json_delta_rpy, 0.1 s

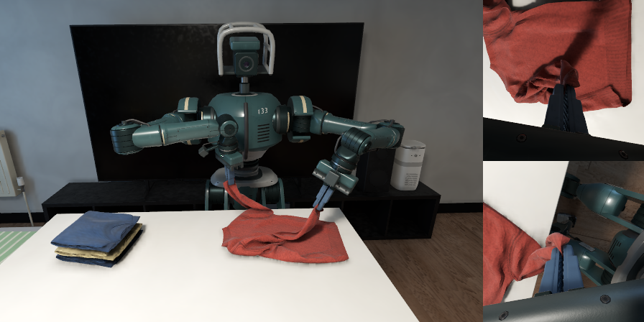R 236 -61 964, -18 3 -98, -86 -50 15, 3. L 435 196 967, -2 -41 -91, 57 74 -35, 3. Base. Camera 1196 -48 1373, -94 3 -33, 3 100 -1

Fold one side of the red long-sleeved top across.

{"right": {"position": {"x": 0.0, "y": -1.0, "z": -0.3}, "rotation": {"roll": 0.1, "pitch": -0.2, "yaw": 0.6}, "grip": 0.01}, "left": {"position": {"x": -6.1, "y": -5.7, "z": 4.9}, "rotation": {"roll": 0.2, "pitch": -1.3, "yaw": -3.1}, "grip": 0.01}}
